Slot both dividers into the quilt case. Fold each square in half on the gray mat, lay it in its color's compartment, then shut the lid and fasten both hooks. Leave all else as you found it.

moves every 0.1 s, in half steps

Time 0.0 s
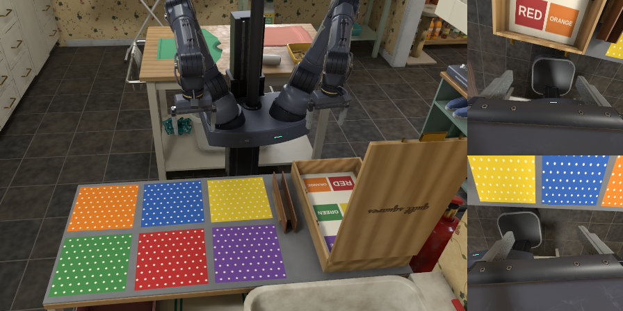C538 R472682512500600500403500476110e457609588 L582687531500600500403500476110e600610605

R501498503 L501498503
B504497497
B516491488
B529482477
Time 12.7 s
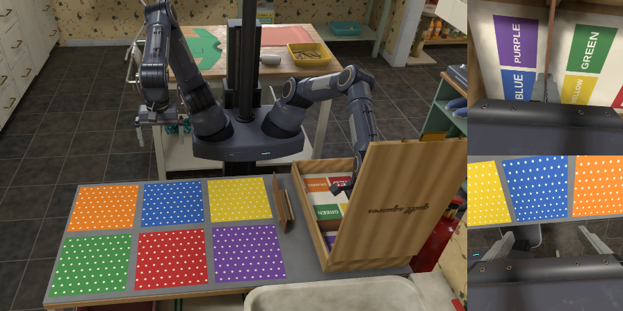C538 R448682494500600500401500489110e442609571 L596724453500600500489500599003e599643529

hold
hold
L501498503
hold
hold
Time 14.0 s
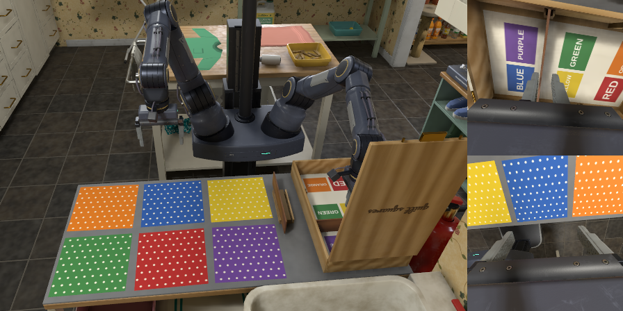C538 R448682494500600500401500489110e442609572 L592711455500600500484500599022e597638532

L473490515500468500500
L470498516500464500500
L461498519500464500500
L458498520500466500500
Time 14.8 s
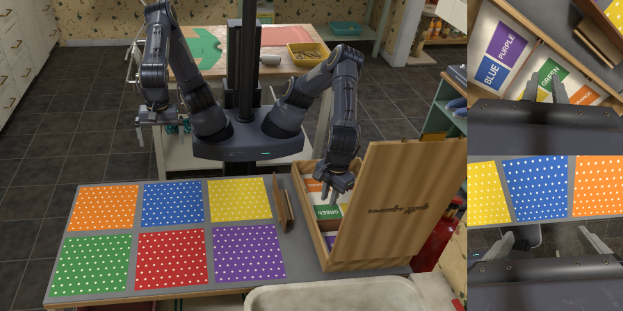C538 R448682494500600500401500489110e442609571 L576710462500600500436500577022e590630536

L455498521500464500500
L457498522499464502500
L460498521499466502500
L459500523500464500500
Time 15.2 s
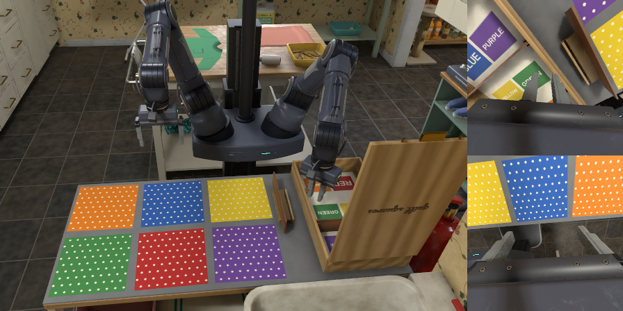C538 R448682494500600500401500489110e442609571 L567710467500600500418500558022e586626539

L458500520500464500500
L455498521500464500500
L458498520500466500500
L457498522500466500500
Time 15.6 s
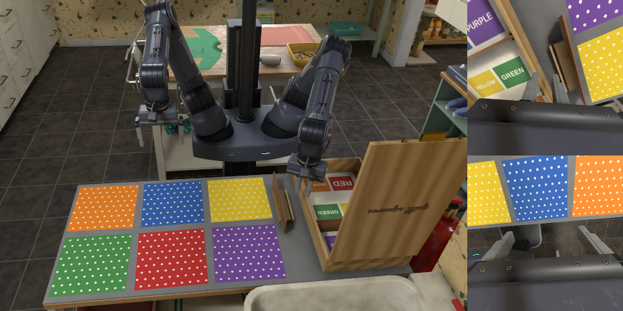C538 R448682494500600500401500489110e442609571 L557710471500600500406500534022e581624540

L457498522500464500500
L457498522500464500500
L460498521500464500500
L468500516499464502500
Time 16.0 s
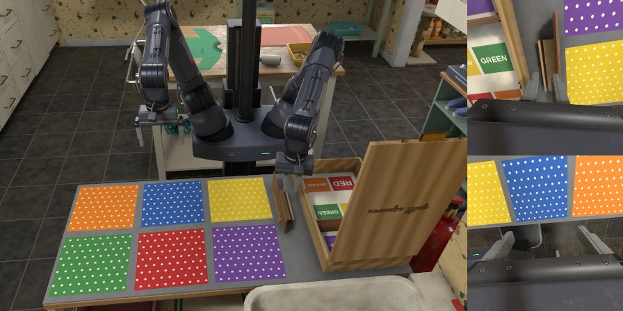C538 R448682494500600500401500489110e442609571 L548710475500600500400500508022e575622542

L476502512499466502500
L475514514500474500500
L470528516500484500500
L479548511
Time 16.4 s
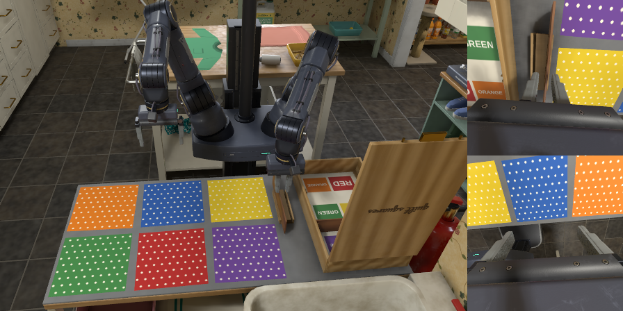C538 R448682494500600500401500489110e442609571 L542715477500600499400500492022e571621542

L493560506
L501552503
L501532503
L501514503
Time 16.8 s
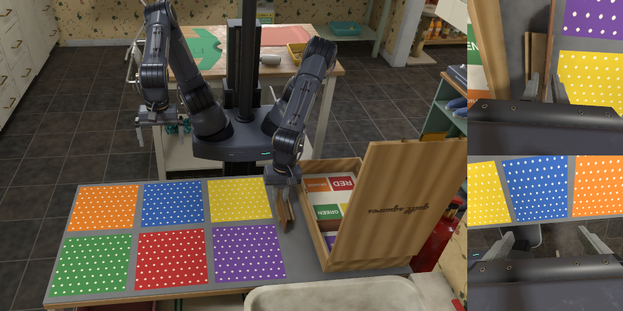C538 R448682494500600500401500489110e442609571 L542724477500600500400500492022e569624539

L501504503
hold
hold
L501498503500500500478
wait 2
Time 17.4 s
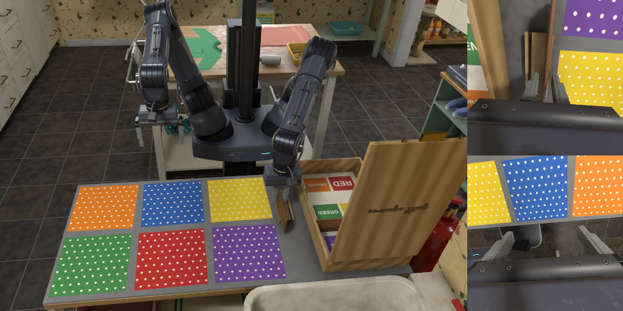C538 R448682494500600500401500489110e442609571 L542725477500600500400500492022e569624538

hold
hold
hold
hold
hold
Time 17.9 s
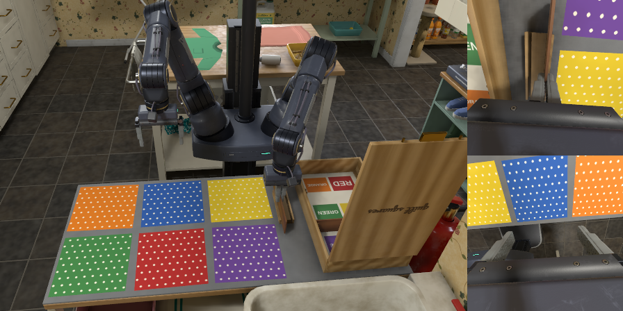C538 R448682494500600500401500489110e442609571 L542725477500600500400500492003e569624538

L501488503
L501474503
L499456502
L500442500
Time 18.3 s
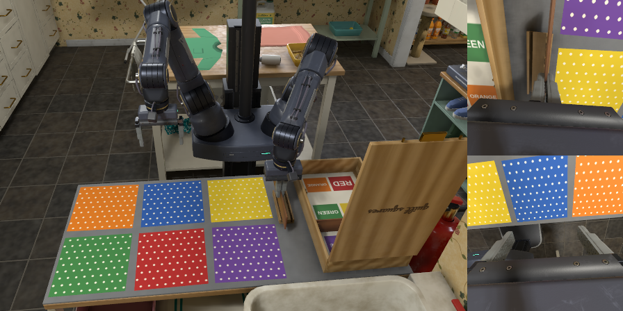C538 R448682494500600500401500489110e442609571 L542718478500600499400500492003e570623540

L502432501
L503430503
L509442504500506500500
L519456505500514500500
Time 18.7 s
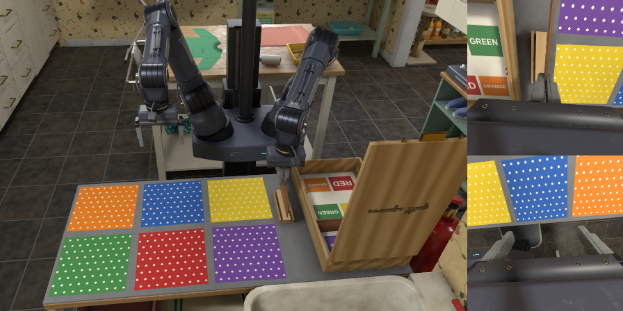C538 R448682494500600500401500489110e442609571 L543705478500600499400500495003e572619545

L529476507502524501500
L535492509500532500500
L539500511500536500500
L539498511500534500500
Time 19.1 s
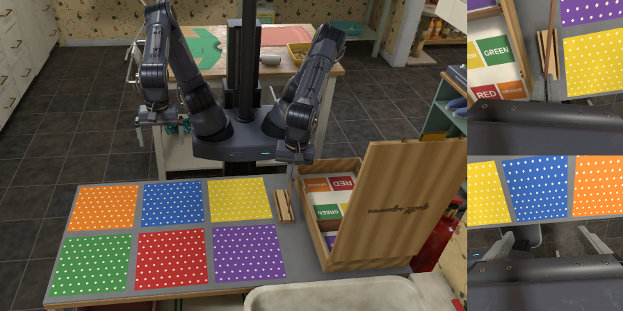C538 R448682494500600500401500489110e442609571 L549704479500600500401500514003e577618548

L541498511500536500500
L541498509500536500500
L541500511500534500500
L541500511500534500500
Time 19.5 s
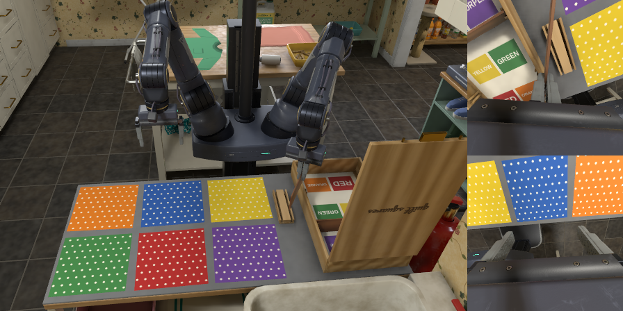C538 R448682494500600500401500489110e442609571 L559704481500600500409500542003e583617550

L541498509500536500500
L540498509500536500500
L539498511500534500500
L539498511500534500500
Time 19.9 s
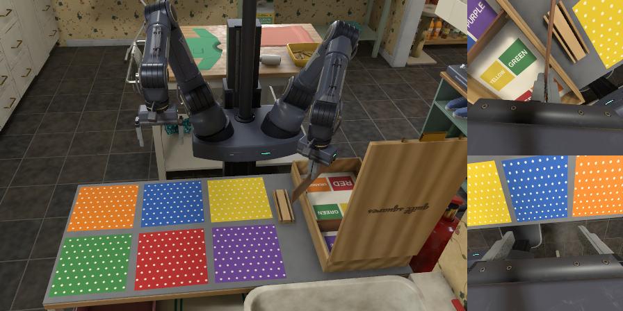C538 R448682494500600500401500489110e442609571 L567704483500600500423500564003e588617553

L539498511500534500500
L539500511500534500500
L541500511500534500500
L540498509498534499500
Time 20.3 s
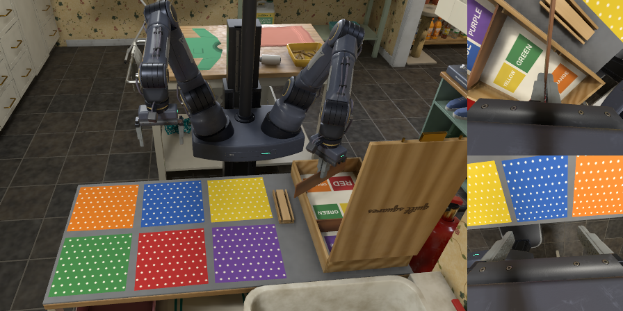C538 R448682494500600500401500489110e442609571 L576704485499600500442500582003e593617555

L541498509498536499500
L541498511501536498500
L541498511500536500500
L539498511500536500500
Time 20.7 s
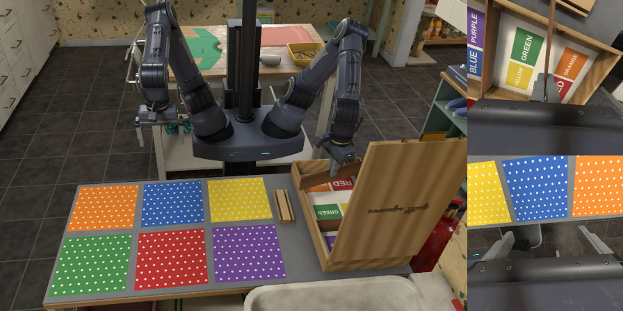C538 R448682494500600500401500489110e442609571 L584704486500600500466500594003e597617558

L535500509500534500500
L529500507500532500500
L527506508500526500500
L525512507500518500500
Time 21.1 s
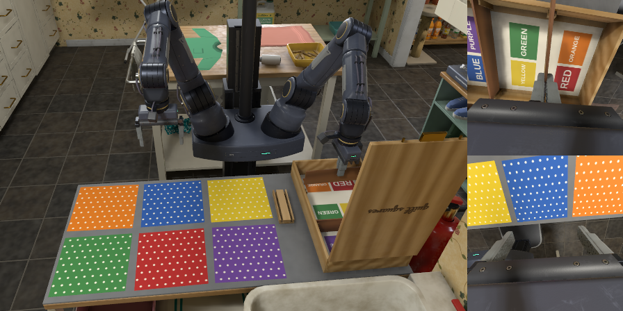C538 R448682494500600500401500489110e442609571 L590705488500600500487500599003e600617560

L515520506
L505522504500502500500
L501514503
hold
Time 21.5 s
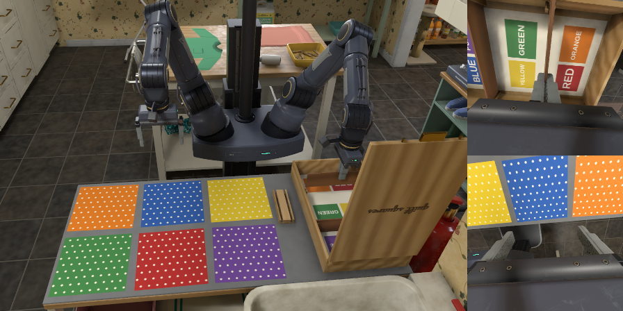C538 R448682494500600500401500489110e442609571 L592708488500600500489500599003e601618559

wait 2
L499502502
L499506502
L499508502
L499508502
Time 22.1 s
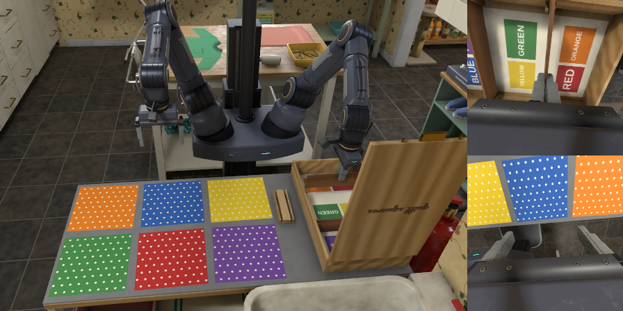C538 R448682494500600500401500489110e442609571 L592709488500600500489500599003e601618559

L499510502
L501510503
L501510503
L499508502
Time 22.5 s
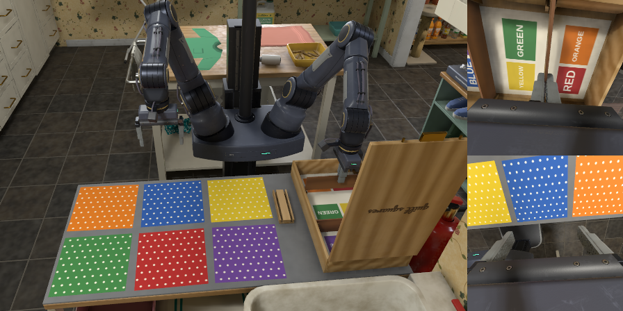C538 R448682494500600500401500489110e442609571 L592712488500600500489500599003e601619558

L499508502
L499510502
L499510502
L499510502
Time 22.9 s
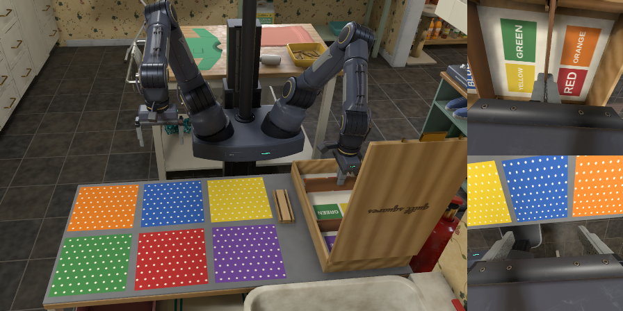C538 R448682494500600500401500489110e442609571 L591714488500600500489500599003e601619557

L501510503500500500500
L501510503
L501508503
L499508502
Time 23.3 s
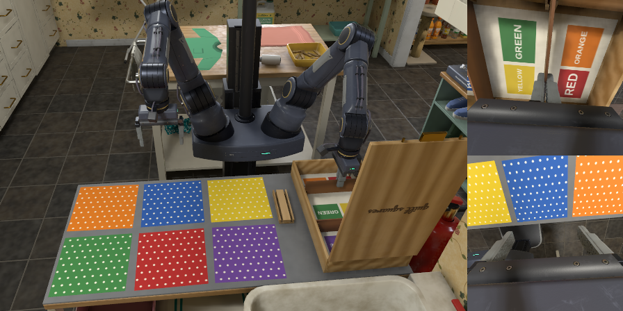C538 R448682494500600500401500489110e442609571 L592716488500600500489500599003e601620556

L499508502
L499510502
L501510503
L501510503
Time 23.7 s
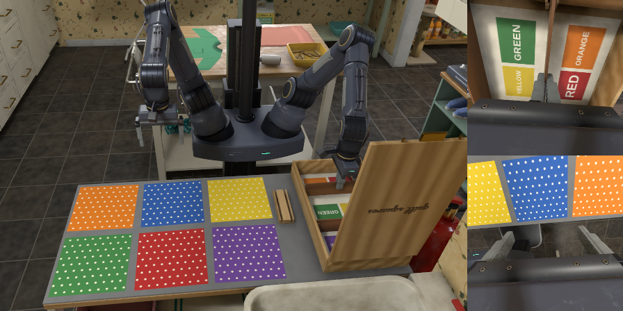C538 R448682494500600500401500489110e442609571 L592719488500600500489500599003e601621555

L499508502
L499508502
L499510502
L501510503
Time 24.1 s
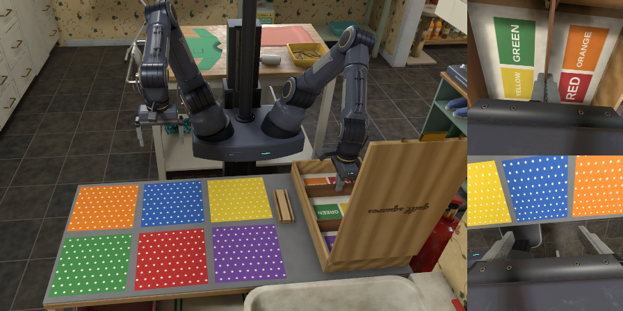C538 R448682494500600500401500489110e442609571 L592721488500600500489500599003e602621554

L501510503
L499510502
L499510502
L501508503
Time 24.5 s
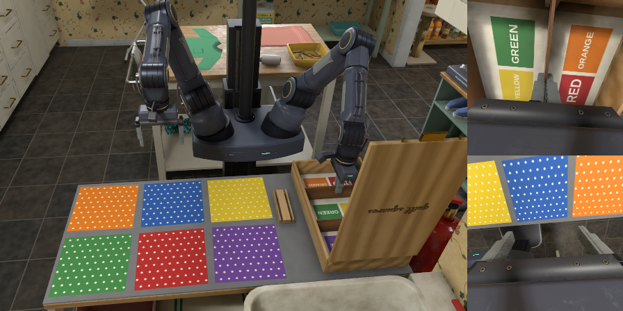C538 R448682494500600500401500489110e442609571 L592723488500600500489500599003e602622553

L501508503
L499506502
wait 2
L499502502500500500519
L499500502
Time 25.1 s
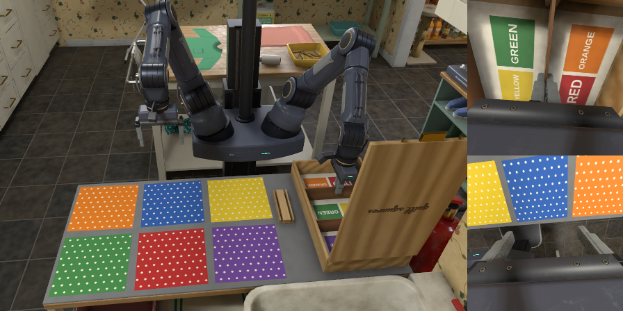C538 R448682494500600500401500489110e442609571 L592724488500600500489500599003e602622553

hold
hold
hold
hold
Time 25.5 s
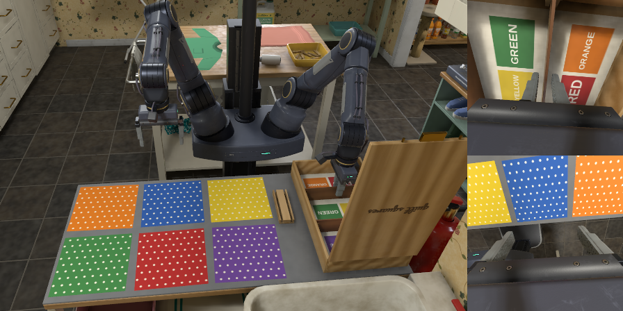C538 R448682494500600500401500489110e442609571 L592724488500600500489500599022e602622553

hold
hold
R504502501500494500500 L501488503
R511506500500488500494 L501476503500500500503
R518510498500480500500 L499460502
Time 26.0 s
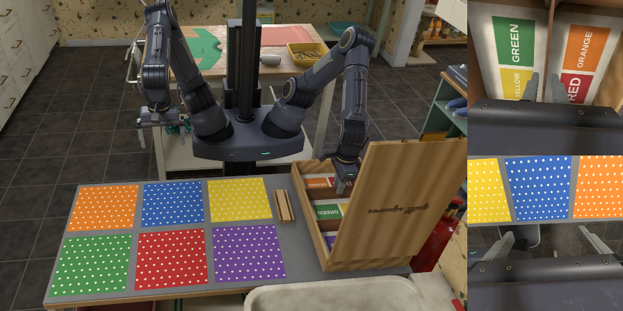C538 R449683494500600500401500483110e443609571 L592721488500600500489500599022e602622554

R527516497500474500489 L495448502500500500506
R540524496500468500500 L480442503
R550530493500466500489 L464448504500500500508
R541526494500464500500 L465466502
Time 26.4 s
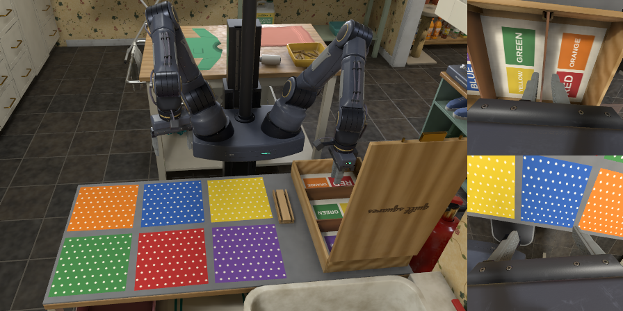C538 R458689493500600501408500461094e444609567 L587710488500600500489500599023e600618558

R527518495498464499494 L468484501500500500510
R522514498498464499500 L460498504
R524514499500466500495 L445502505
R531518497500464500500 L437502504
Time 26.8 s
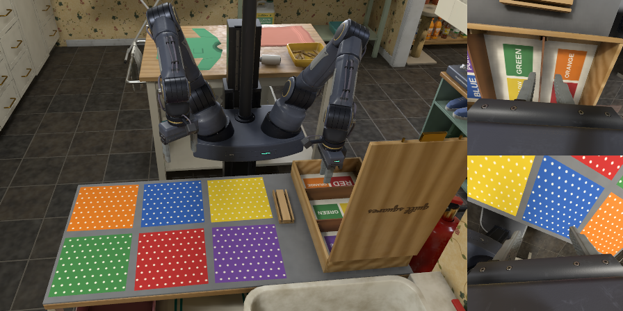C538 R463692492500600500421500438083e445610565 L577710488500600500489500599032e597618557

R536522495500464500494 L435502503500500500504
R538524495500462500500 L434502505
R538524495500464500495 L434502505
R538522495498466499500 L437500504
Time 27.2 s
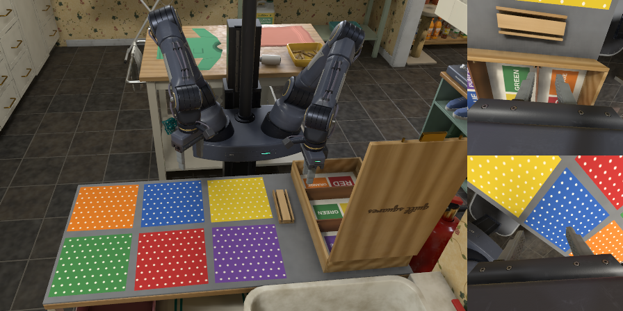C538 R471697490500600500441500419072e448610560 L563710489500600500489500599036e593618554

R538522495498466499495 L437500504500500500503
R538522495500464500500 L435500503
R538522495501464498494 L437500504
R538522495501464498500 L434502505
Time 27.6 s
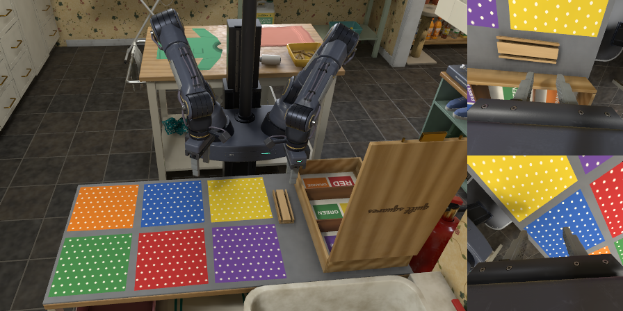C538 R479702489500600500464500407061e450611555 L550711489500600500489500599039e587618550

R538524495500464500495 L432502504499500502504
R538524495498464499500 L435502503
R538522495498464499494 L438500504
R531520497500464500500 L445500505
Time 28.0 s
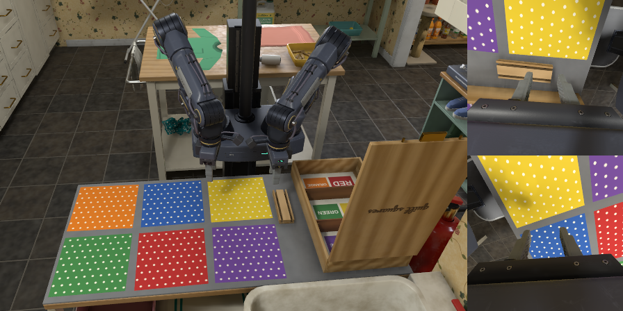C538 R487708487500600500490500401050e453613549 L536711490500600500489500599043e581619546

R527518497500464500497 L447502503500500500504
R524524499500470500500 L452508503
R525534497500476500500 L458518503
R522554498500486500500 L470542501
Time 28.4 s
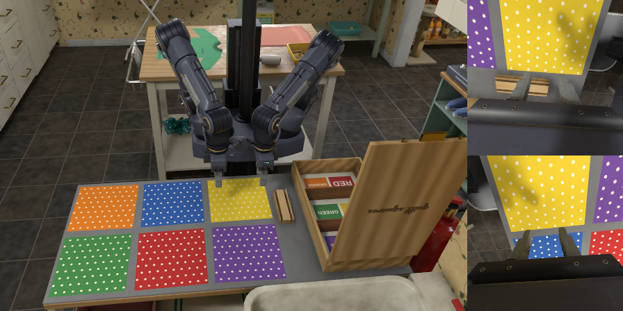C538 R492714486500600501511501401047e455615544 L526714490500600500489500599047e575621543

R515570499 L482564502
R508576501 L490574503
R502570501 L497568503
R499552504 L501552503
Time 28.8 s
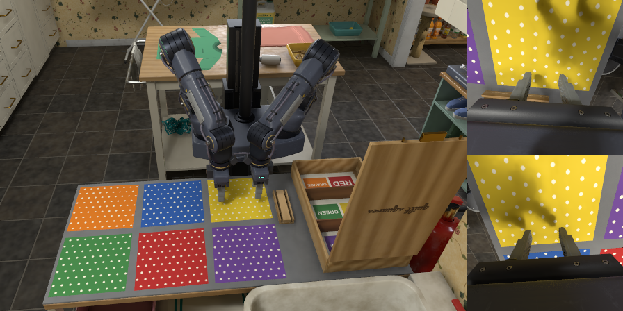C538 R494730486500600501511501401047e459619535 L524729490500600501489499599047e570626536

R501532503498500499500 L501534503
R501516503 L501518503
hold
hold
hold
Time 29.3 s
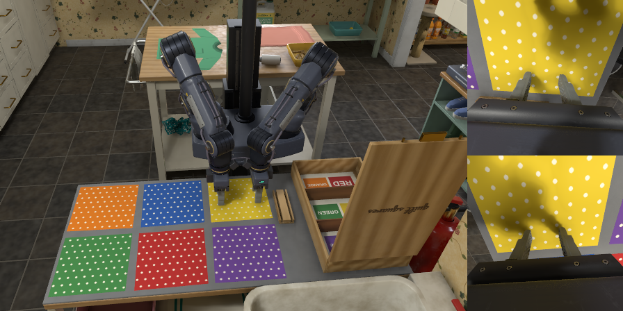C538 R494733486500600500511500401047e460621533 L524733490500600500489499599047e570628534

hold
hold
R501496503
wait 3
R501500503
R501502503 L501502503
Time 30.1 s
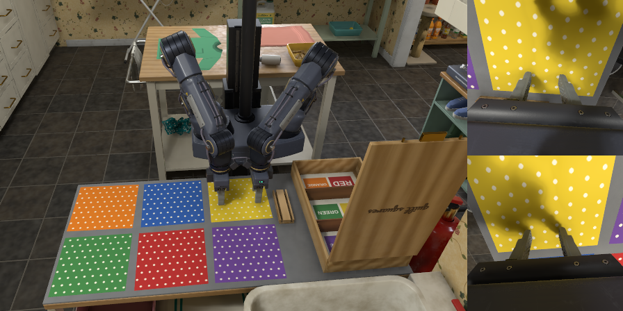C538 R494733486500600500511500401047e460620533 L524733490500600500489500599047e570628534

R499504502 L501504503
R499504502 L501506503
R499504502 L499506502
R501504503 L499506502
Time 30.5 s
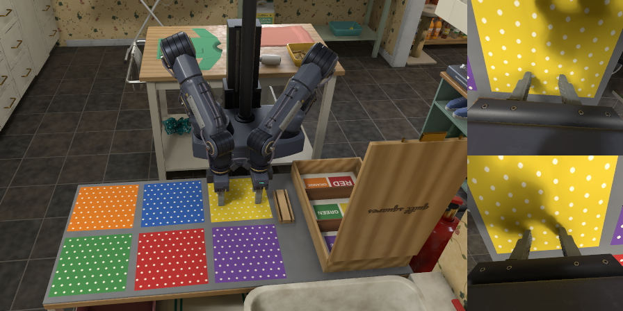C538 R494734486500600500511500401047e460621532 L524734490500600500489500599047e569628534

R502504501 L499506502
R502506501
R502506501500500500495 L499506502500500500494
R502504501
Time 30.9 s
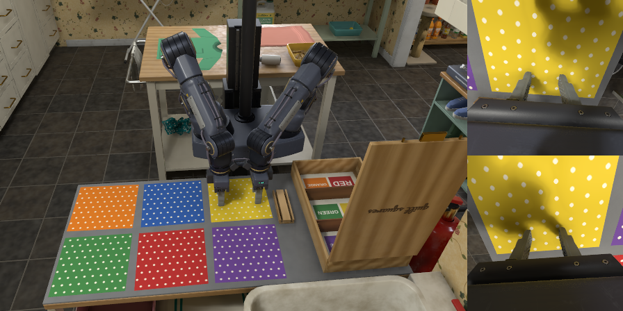C538 R494734486500600500511500401047e461621532 L524734490500600500488500599047e569628534

hold
L499504502
R499502502
hold
R501502503500500500495 L501504503500500500496
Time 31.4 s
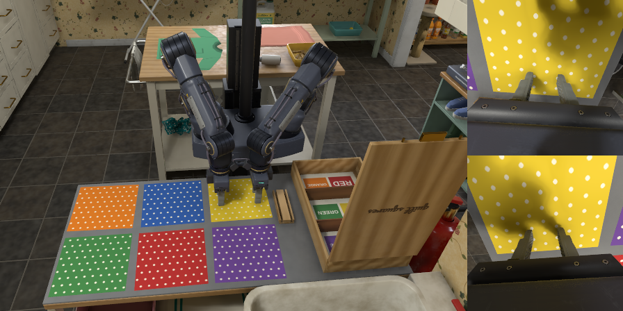C538 R494734486500600500511500401042e461621532 L524734490500600500488500599041e569628534

R501504503
hold
hold
R501502503500500500495 L501506503500500500495
hold
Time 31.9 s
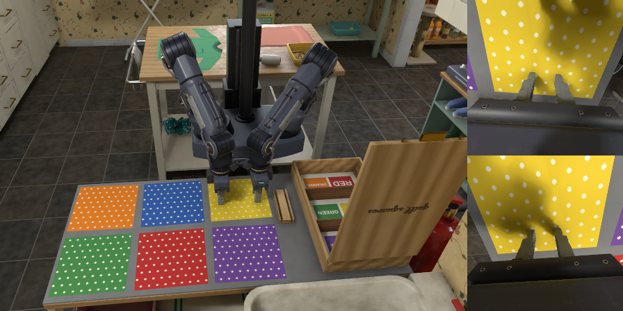C538 R494734486500600500511500401033e461621532 L524734490500600500488500599033e569628534

R499504502 L501504503
hold
R499504502500500500495 L501504503500500500495
hold
R501502503 L501506503
hold
